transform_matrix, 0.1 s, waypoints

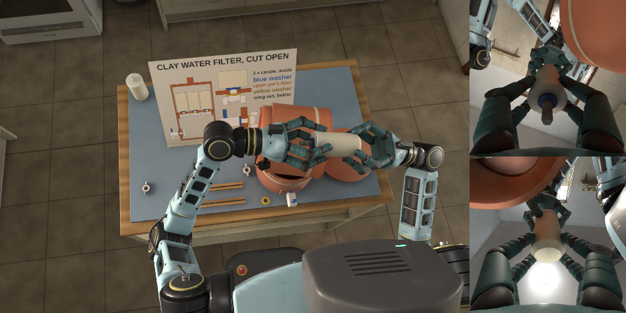R 357 -133 1219, 8 91 41, -100 9 0, 35, tips 19 -25 130, 19 26 131, -19 24 131, -19 -24 131. L 365 -62 1228, -10 -99 -10, 94 -6 -35, 32, tips 19 23 131, 19 -25 131, -19 -25 131, -19 24 131. Base. Camera 116 150 1941, 32 -3 -95, -11 -99 0
right matrix: 0.042 -0.996 0.082 0.357 0.412 0.092 0.907 -0.133 -0.910 -0.004 0.414 1.219; gripper: 0.035; thumb: 0.019 -0.025 0.130; index: 0.019 0.026 0.131; middle: -0.019 0.024 0.131; ring: -0.019 -0.024 0.131
left matrix: -0.338 0.935 -0.103 0.365 0.133 -0.060 -0.989 -0.062 -0.932 -0.348 -0.104 1.228; gripper: 0.032; thumb: 0.019 0.023 0.131; index: 0.019 -0.025 0.131; middle: -0.019 -0.025 0.131; ring: -0.019 0.024 0.131
base: 0.000 0.000 0.000

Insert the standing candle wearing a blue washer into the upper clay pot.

right matrix: 0.046 -0.995 0.088 0.356 0.403 0.099 0.910 -0.133 -0.914 -0.006 0.406 1.219; gripper: 0.019; thumb: 0.019 -0.002 0.122; index: 0.019 -0.008 0.116; middle: -0.019 -0.010 0.115; ring: -0.019 0.009 0.116
left matrix: -0.342 0.935 -0.099 0.365 0.129 -0.058 -0.990 -0.061 -0.931 -0.351 -0.101 1.227; gripper: 0.034; thumb: 0.019 0.025 0.131; index: 0.019 -0.027 0.131; middle: -0.019 -0.027 0.131; ring: -0.019 0.026 0.131
base: 0.000 0.000 0.001
